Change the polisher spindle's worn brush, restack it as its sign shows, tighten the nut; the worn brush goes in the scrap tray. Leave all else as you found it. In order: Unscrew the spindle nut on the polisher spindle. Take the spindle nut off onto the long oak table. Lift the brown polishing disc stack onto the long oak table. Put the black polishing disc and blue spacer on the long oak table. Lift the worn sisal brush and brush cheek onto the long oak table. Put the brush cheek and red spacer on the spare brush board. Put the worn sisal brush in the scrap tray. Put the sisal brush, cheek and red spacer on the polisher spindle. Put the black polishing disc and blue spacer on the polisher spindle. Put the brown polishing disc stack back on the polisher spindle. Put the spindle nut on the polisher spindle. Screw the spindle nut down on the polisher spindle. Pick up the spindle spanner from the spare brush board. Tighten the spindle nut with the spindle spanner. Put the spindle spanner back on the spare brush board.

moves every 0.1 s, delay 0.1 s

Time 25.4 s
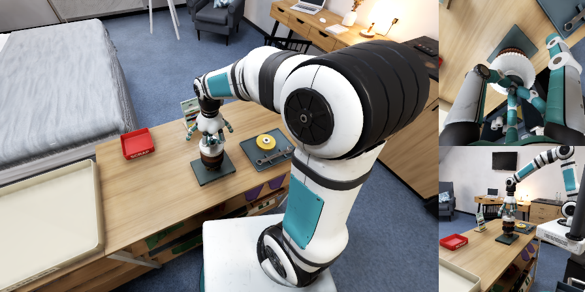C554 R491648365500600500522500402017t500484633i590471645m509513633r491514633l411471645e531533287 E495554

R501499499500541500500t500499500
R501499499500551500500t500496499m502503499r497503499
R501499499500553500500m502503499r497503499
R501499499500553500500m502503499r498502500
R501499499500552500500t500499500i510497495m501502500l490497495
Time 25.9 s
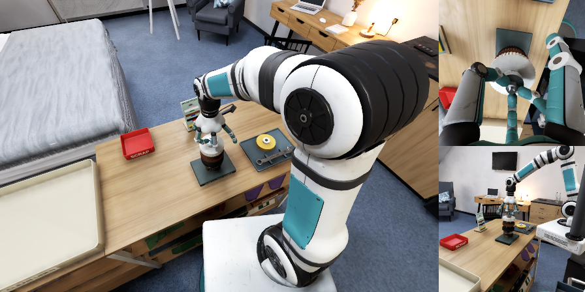C554 R491648365500600500454500411024t500480632i590471645m512515632r489517632l411471645e531533287 E495554

R502499499500552500500i515495491r500499500l487496492
R502499499500552500500i517494488m500500501r500499500l487496492
R501499499500553500500i513495490l488496491
R501499499500553500500i509497493l491497494
R501499499500552500500i505498495l493498495
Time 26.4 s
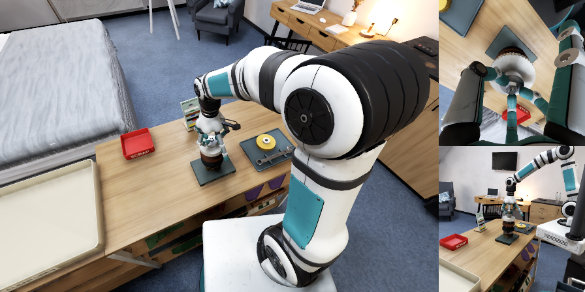C554 R491648365500600500401500488026t500479632i607465634m513517633r488517633l396466636e531533287 E495554

R501499499500552500500l495499496
R501499499500553500500i502500498
R501499500500553500500i502499498l497499497
R501500500500552500500i502499498
R501500499500552500500i504499496
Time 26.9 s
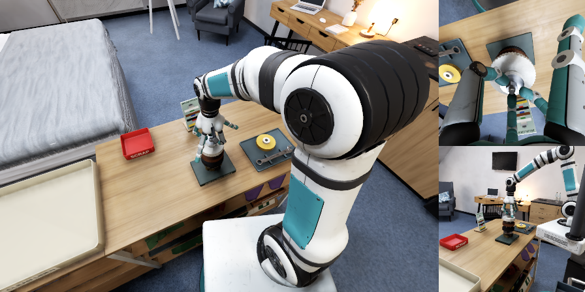C554 R491648365500600500434500575026t500479632i610464632m513517633r488517633l390464632e531533287 E495554

R501499499500552500500
R502498499500553500500
R502499499500553500500
R501499499500552500500
R501499499500552500500
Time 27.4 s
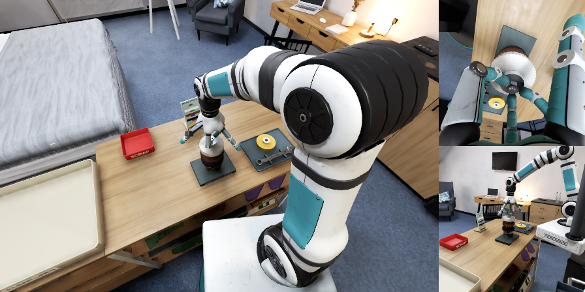C554 R491648365500600499525500597026t500479632i610465632m513517633r488517633l389464631e531533287 E495554

R501499499501552500500
R501499499501553500500
R501499499500553500500
R501499499500552500500
R501499499500552500500
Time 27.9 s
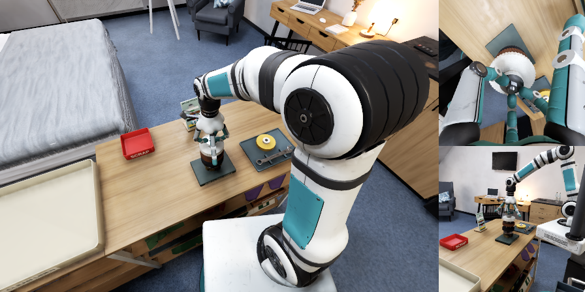C554 R491648365500600500597500525026t500479632i610465632m513517633r488517633l389464631e531533287 E495554

R501499499500552500500
R502499499500553500500
R502499499501553500500
R501499499501547500500
R501499498500528500500
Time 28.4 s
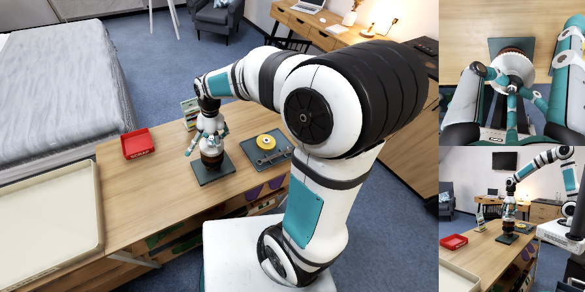C554 R491648365500600500581500441026t500479632i610465632m513517633r488517633l389464631e531533287 E495554

R501499499500510500500
hold
hold
Ri503499497
Rt500503500m497497500r502497500
R501499499500499500500t500505500m497496500r503496500
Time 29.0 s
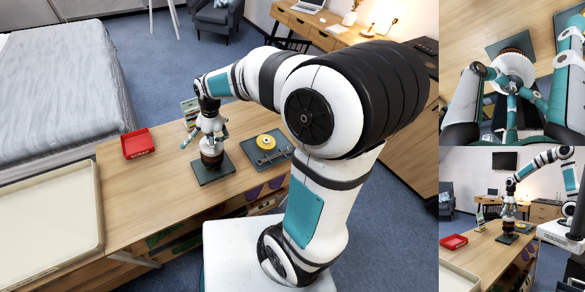C554 R491648365500600500564500423026t500479632i610465632m513517633r488517633l389464631e531533287 E495554

Rm497496500r503496500
R501499499500495501500t500504501m497495500r503496500
R501499499500477501500t500500499m499499499r500499499l499500499
R501499499500458500500t500503497i501499499m498497496r502497497
R501500499500449500500t500506494i498500501m496495494r504496495l503501502
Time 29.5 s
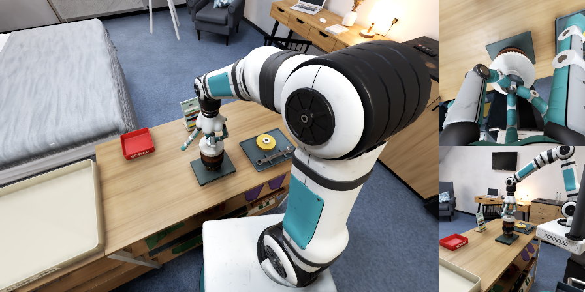C554 R491648365500600500574500433017t500483633i610464632m510514634r490513633l389464631e531533287 E495554

R501499500500448500500t500507495i495501504m496493494r505495495l505502505
R501499499500448500500i494502505m496493495l506502505
R501498499500447500500i494502505l505502504
R501498499500447500500i494502505l504501503
R501499499500448501500i494502504l504501503
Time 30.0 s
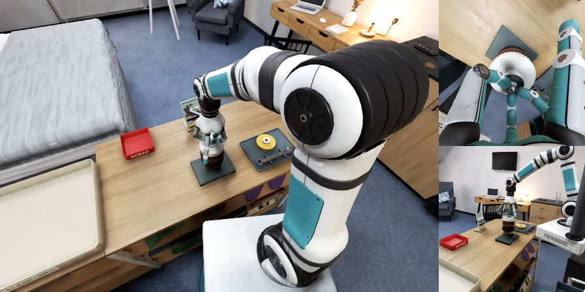C554 R491648365500600500597500522016t500484631i605466636m509514632r490512632l396466637e531533287 E495554

R501499499500448501500
R501498499500448500500
R501498499500447500500i496501502r505496496
R501499499500447500500i495502503
R501499499500447500500
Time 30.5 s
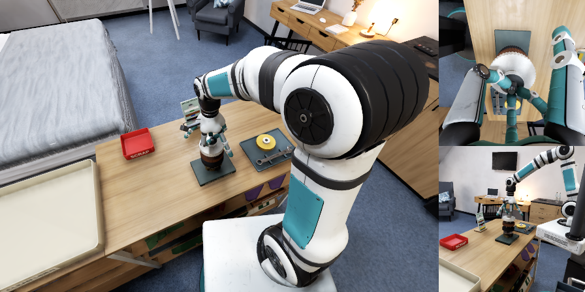C554 R491648365500600500537500593016t500484631i598468641m509514632r490512632l400468640e531533287 E495554

R501499499500448500500i496502502
R501499499500448500500
R501499499500447500500
R502499499500447500500i497501501
R502499499500448500500
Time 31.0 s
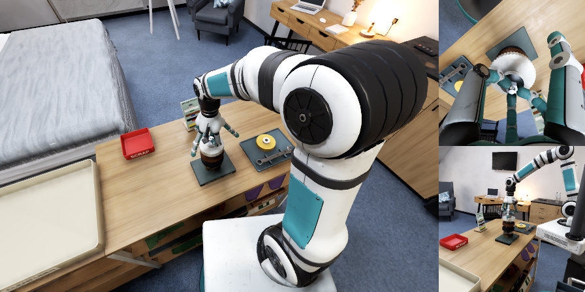C554 R491648365500600500444501583016t500484631i592470644m509514632r490513632l400468640e531533287 E495554

R502499499500448500500
R502499499500447501500
R502499499500447501500
R502499499500448500500
R502499499500448500500
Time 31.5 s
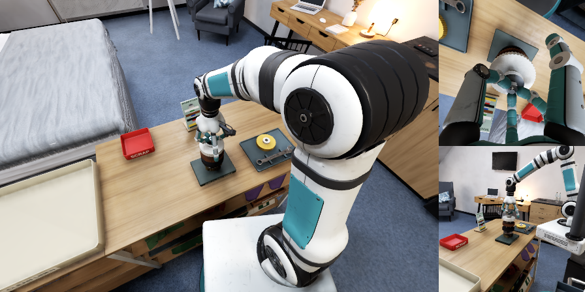C554 R491648365500600500400500500016t500485631i589471645m509514632r491513632l400468640e531533287 E495554

R502499499500447500500
R502499499500447500500
R502499499500448500500
R502499499500448500500
R502499499500447501500
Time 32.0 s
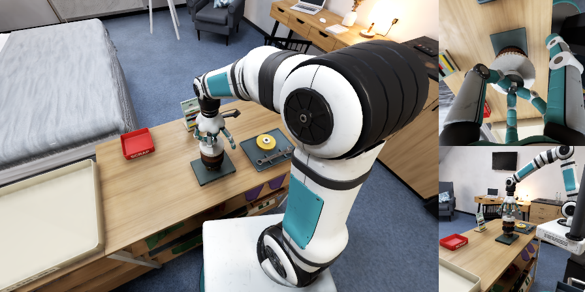C554 R491648365501600500443500418016t500485631i589471645m509514632r490513632l400468640e531533287 E495554

R502499499500447501500
R502499499500452500500
R502499499500471500500
Rm497493495r506496496
hold
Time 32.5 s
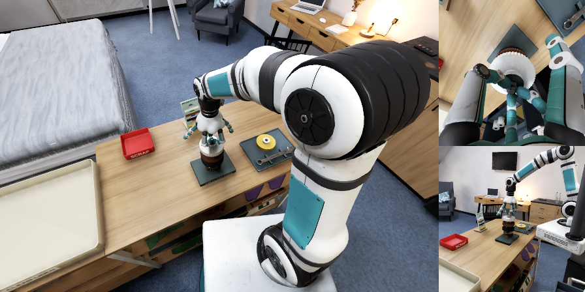C554 R491648365500600500523500403016t500484631i589471645m509514632r490513632l400468640e531533287 E495554

hold
Rt500504497m498495496r504497497
R502499500500501500500t500501499m499498499r501499499
R502499500500502500500t500499500m500501500r499500500
R501499500501506500500r500501500
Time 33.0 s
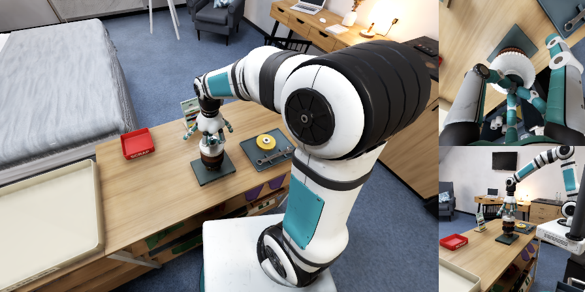C554 R491648365500600500523500403016t500484631i589471645m509514632r490513632l400468640e531533287 E495554

R501499499501523500500t500499500m501501500r500501500
R501499499500541500500t500499500
R501499499500551500500t500497500m502502500r498502500
R501499499500553500500
R501499499500553500500
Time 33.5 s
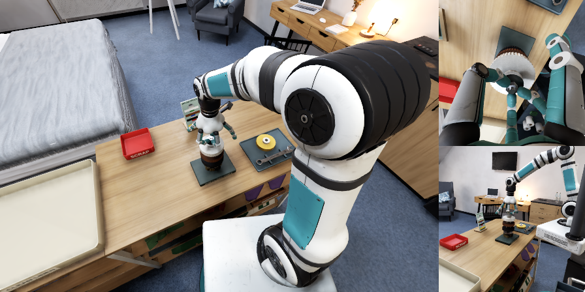C554 R491648365500600500472500404021t500482632i589471645m510515632r489515632l400468640e531533287 E495554

R501499499500552500500i508497496l496499497
R501499499500552500500i513496492r500501500l492497493
R501499499500552500500t500499501i513496492
R501499499500553500500i513496491l494498495
R501499499501553500500
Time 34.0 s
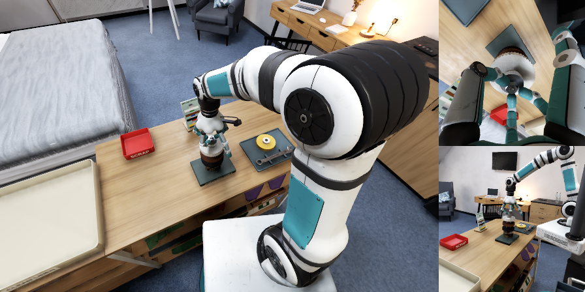C554 R491648365501600500405500469025t500480632i600468639m512517633r488516632l397466638e531533287 E495554

R502499499501552500500i507497495l495499496
R502499499500552500500i506498495l490497491
R501499500500553501500l491497492
R501499500500553501500
R501499499500552500500i503499497
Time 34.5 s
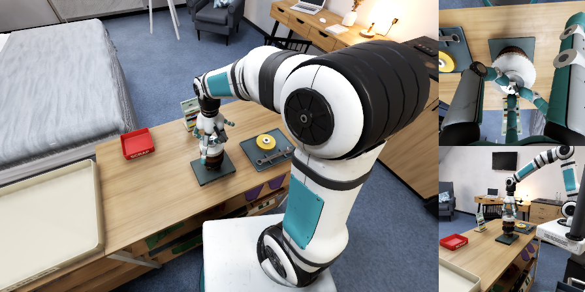C554 R491648365500600500421500561025t500479632i611464631m512517633r488517632l390464632e531533287 E495554

R501499499500552500500l499500499
R501500499500552500500
R501499499500553500500
R501499499500553500500
R501499499500552500500
